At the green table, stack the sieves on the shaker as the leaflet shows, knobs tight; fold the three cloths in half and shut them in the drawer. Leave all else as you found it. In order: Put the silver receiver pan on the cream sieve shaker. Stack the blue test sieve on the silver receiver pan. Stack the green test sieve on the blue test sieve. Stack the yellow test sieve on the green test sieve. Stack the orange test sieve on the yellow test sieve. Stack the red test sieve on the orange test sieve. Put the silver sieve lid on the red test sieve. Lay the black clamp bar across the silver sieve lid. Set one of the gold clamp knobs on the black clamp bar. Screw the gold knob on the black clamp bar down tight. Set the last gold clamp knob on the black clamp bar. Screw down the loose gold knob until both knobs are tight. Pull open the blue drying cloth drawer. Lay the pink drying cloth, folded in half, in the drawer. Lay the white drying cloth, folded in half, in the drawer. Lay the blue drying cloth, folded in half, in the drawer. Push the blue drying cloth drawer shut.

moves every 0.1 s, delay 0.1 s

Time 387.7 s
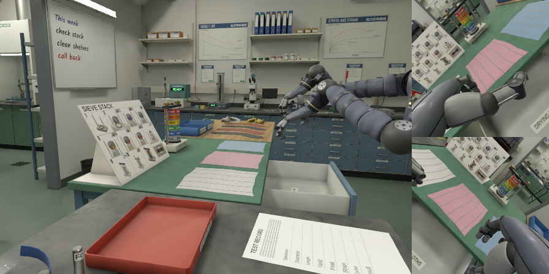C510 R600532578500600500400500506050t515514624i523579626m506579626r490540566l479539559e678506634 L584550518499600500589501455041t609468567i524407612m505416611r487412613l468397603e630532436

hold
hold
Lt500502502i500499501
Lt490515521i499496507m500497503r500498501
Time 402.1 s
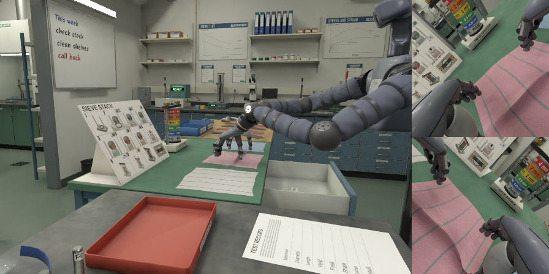C510 R541573586498600500401498512085t515497625i521597625m504597626r487597621l472598606e633525630 L524572542498600501586502449085t515503624i521403625m504403625r488403621l472403606e591537463

R502507500 L500508501501501500500
R501507500 L500509501
R501507500 L500508500
R501505499 L500506500
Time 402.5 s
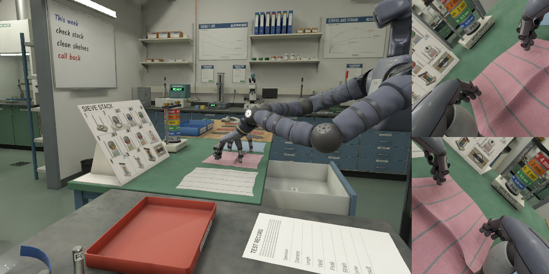C510 R542576586498600500401498512085t515497625i521597625m504597626r487597621l472598606e634527630 L525576542498600502585503448085t515503624i521403625m504403625r488403621l472403606e592539463

R500503500 L501503500
R500502500 L501501500
hold
L500500500
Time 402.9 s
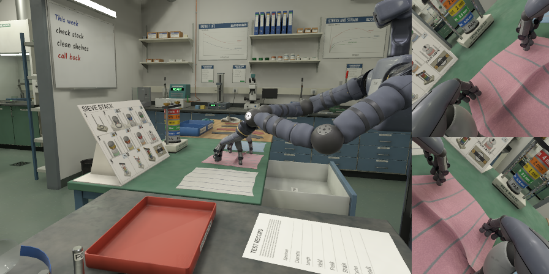C510 R542578586498600500401498512085t515497625i521597625m504597626r487597621l472598606e634528630 L525578542498600502585503448085t515503624i521403625m504403625r488403621l472403606e593540463

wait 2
R500500500 L500501500
R500502500 L500502500
R500504500 L500502500
R500505500 L500502500
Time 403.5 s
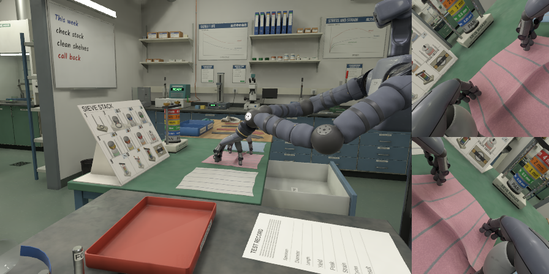C510 R542578586498600500401498512085t515497625i521597625m504597626r487597621l472598606e634528630 L525579542498600502585503448085t515503624i521403625m504403625r488403621l472404606e593540463

L500503500
R501506501 L500504500
hold
Rt501500499 L499505500
R500506501501501501500
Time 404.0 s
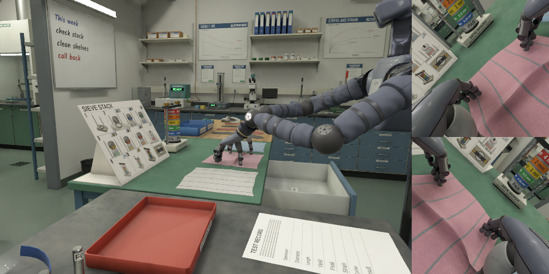C510 R542579586498600500401498512085t514497625i521597625m504597626r487597621l472598606e634528630 L525579542498600502585503448085t515503624i521403625m504403625r488403621l472403606e593540463

hold
Lt501499501
hold
Rt502501501 L500505499
hold
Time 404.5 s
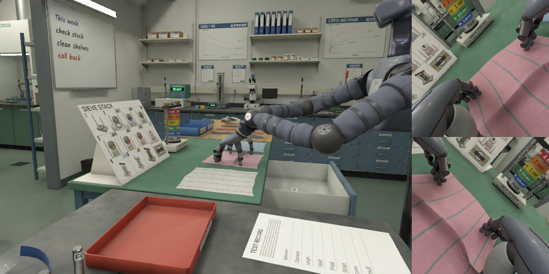C510 R542579586498600500401498513086t514496624i521597625m504597626r487597621l472598606e634528629 L525579543498600502585502448085t514504625i521403625m504403625r488403621l472403606e593540464

R500506501 L500506499
hold
Lt502499500
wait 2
R500506500500500500500t502501501
hold
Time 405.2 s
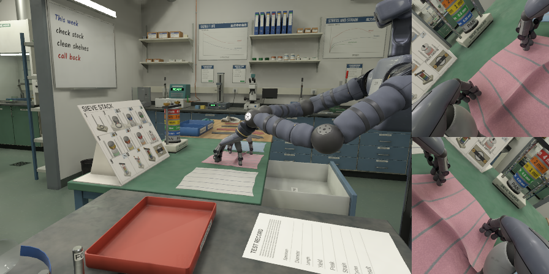C510 R542579586498600500401498513085t515497624i521597625m504597626r487597621l472598606e634528629 L525579542498600502585502448085t515503624i521403625m504403625r488403621l472403606e593540464

hold
R500507501500500500500 L500505500499500500500
Rt503501500
Lt502500500
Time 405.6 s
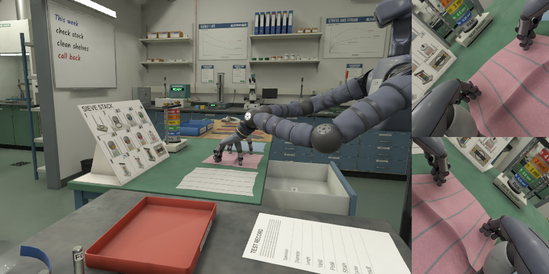C510 R542579586499600500401499513085t515497625i521597625m504597626r487597621l472598606e633528629 L525579542499600500585501448085t515503624i521403625m504403625r488403621l472403606e592539464

R501506500t501503501i500498501r500494500l500495502 L500506500
Rt501508501i500495501m500498500
Rt501507501r500495500
R500506501t501509501i500496500m500497500
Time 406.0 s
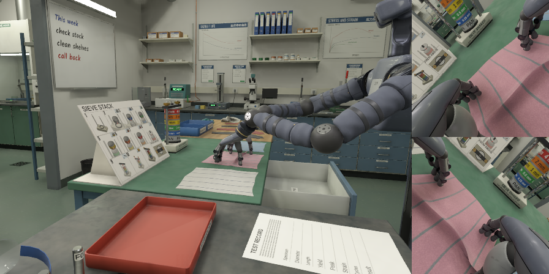C510 R542579586499600500401499513082t514498625i521594626m504596626r487592621l472593608e633528629 L525579542498600500585502448085t515503624i521403625m504403625r488403621l472404606e592539464

Rt501507501 Lm500500501
Rt501505501r500499500l500499501
Rt501504501i500501500 Lt503500500
Rt501503501r500499500
Rt501502500i500502500m500501500
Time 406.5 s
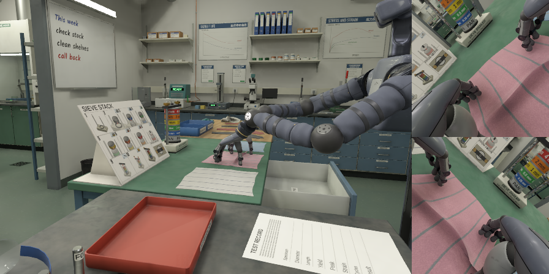C510 R542579586499600500401499513079t514498625i521591626m504594626r487591621l472592608e633528629 L525579542498600501585502448085t515503624i521403625m504403626r488403621l472403606e592539464

Rt501510501i500497500m500499500 Lt501494500i500506500m500504500r500505500l500504502
Rt502523500i500490500m500495499
Rt503537498i500483500m500491499 Lt500493501i500506501m500505500r500505500l500504502
Rt503539496i500484499m500490499r500498500l500499500 L499506499t501497501i500506500r500505500l500504501
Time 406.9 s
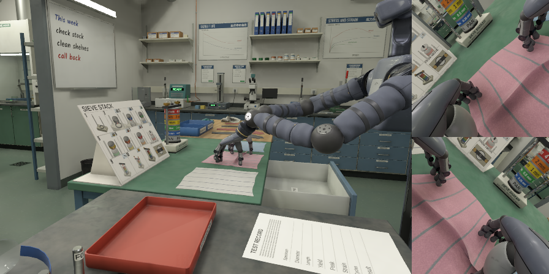C510 R543579585499600500401499513071t513502625i521586626m505591625r487590621l472591609e633528629 L525579542498600501585502448081t514503624i521409625m504404625r488407621l472407608e592540464

Rt504537494i500486498m500490500r500494500l500496500 L498506500501499500500m500505500r500505500l500504501
Rt504534489i500483495m500483498r500486500l500488500 Li500504500m500505500r500505500l500505501
Rt503526490i500483496m500482498r500481500l500485499 Lt501498500i500505500m500505500r500505500l500501499
R500505501i500485496m500484498r500483500l500486498 Lt501498500i500505500m500505500r500505500l499499499
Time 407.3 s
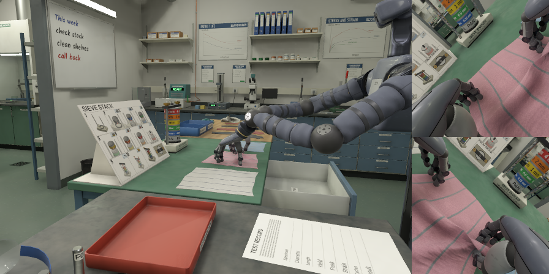C510 R542579586498600500401498513011t517544618i521565623m505577624r487580621l473580611e634528629 L525579543498600501586502448078t514504624i521414625m504409625r488413621l473416611e593540464

R501505501t500507498i500490498m500487498r500488500l500490499 Lt501497501i500505500m500505500r500505500l499497498
R501505501t500508497i499489497m500490499r500492500l500493500 Li500505500r500505500l499497498
R501506501t500509497i499488497m500491499r500494500l500494500 L500505498i500505500m500505500r500505500l499497498
R501507501t501510496i499486496m500494500r500495500l500495500 Lt501498500i500505500m500505500r500505500l499492498
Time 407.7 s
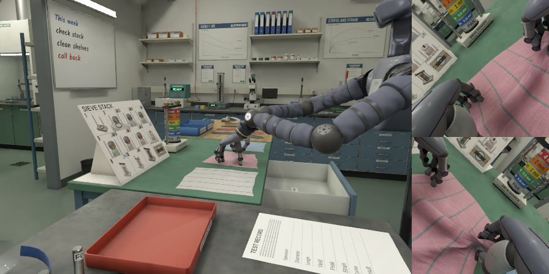C510 R542579586497600500401497513000t518548617i521561623m505561622r487564622l473566609e634528629 L525579543498600501586502448072t514504624i521421625m504412625r488419621l473417611e592540464

R501508501t501511495i500485495m500495499r500496500l500496500 L500506499t501499500i500505500m500505500r500505500
Rt501513494i500483495m500494499r500496500l500496500 Li500505500m500505500r500505500
R500509501501500499500r500497500l500497500 Li500505500m500505500r500505500
R500509501i499483494r500497500l500497500 Li500505500m500505500r500505500
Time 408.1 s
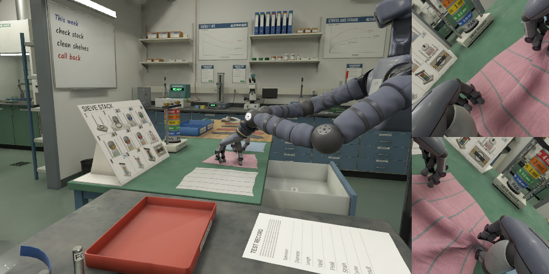C510 R542579586497600500401497513000t518548618i521561624m504558623r487559622l473561609e634529629 L525579543498600501586503448067t514503624i521426625m504417625r488425621l472410609e593540464

R501509501t501516493i499482494m500494498r500497500l500497500 L500507499i500505500m500505500r500505500
Rm500494498 L499507499500500500500i500506500m500505500r500505500
R501508502t501516492i500481493r500498500l500498500 Li500506500m500505500r500505500
Rt501517491i500480492m500493497r500498500l500498500 L500507499500500500500i500507500m500505500r500505500
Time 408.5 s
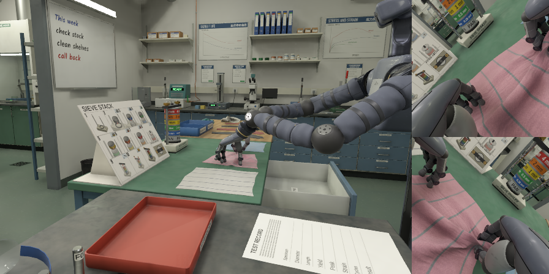C510 R542579586496600500401496512000t518548619i520561625m504557624r487556622l472558609e634529630 L525579543497600502585503448063t514504624i521429626m504422625r488432621l472410609e593540464

Rt501518491 Li500502499m500505500r500505500
R500508500500500499500 Lm500505500r500505500
Rr500499500 Lm500505500r500505500
Rm501493497l500499500 Lm500505500r500505500
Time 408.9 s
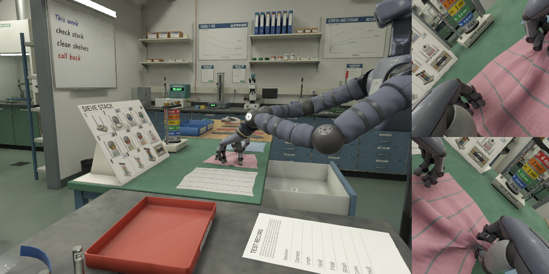C510 R542579586496600500401496513000t519548619i523561625m504557624r487554622l472556609e634529630 L525579543497600502585503448059t514503624i521431625m504428625r488438622l472410609e593540464

R500508499i497479492 Lm500506500r500505500
Lt501497501m500501500r500502500
Rm500493497 Lt502483502i500506499m500504499r500494500
Rt501519490m500493497r500499500 Lt502469500i500513497m500508497l500501500
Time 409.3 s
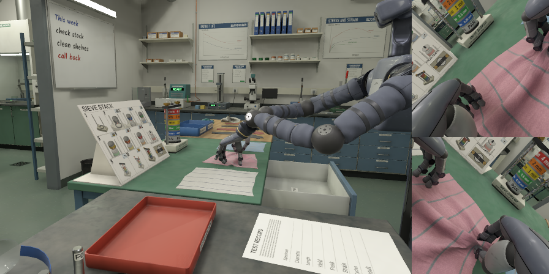C510 R542579586495600500401495513000t518548619i520561626m505556624r487553622l472555609e634529630 L525579543497600502585504448059t514503624i521431625m504428626r488442622l472410609e593540464

Lt503458496i499517494m500511496l500502501
hold
Ri500478491 L496507501t503464493i500509497m500507498r500503500l500502501
Rl500499500 L496506501t501501500i501490505m500498503l500503500
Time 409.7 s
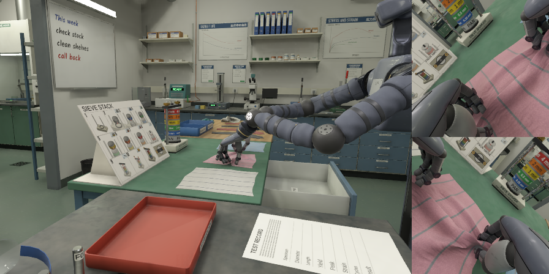C510 R542579586495600500401495512000t517548619i520561626m504556624r487552622l472555609e634529630 L526579542498600501586502448016t515475624i520448620m504439622r488436622l472411609e593540464

Li501490506m500499503r500505500
Li500493504m500500503r500505500l500502499
Rm500492497 L500505499i500501501m500503501r500505500l500503499
R500508499 Li500503501m500504501r500505500l500504500
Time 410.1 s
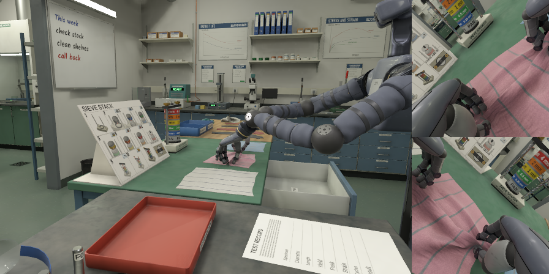C510 R542579586496600500401496513000t519547619i523560626m504556624r487552622l472554609e634529630 L525579543497600502585503448018t515473623i521441625m504440625r488442622l472415609e593540464

R500507499t500520490 Li500504500m500505500r500505500l500506500
Rr500499500 Li500505500m500503500r500505500l500506500
Li500506500m500500499r500505500l500505500
Rm501492496 Li500505500r500505500l500506500
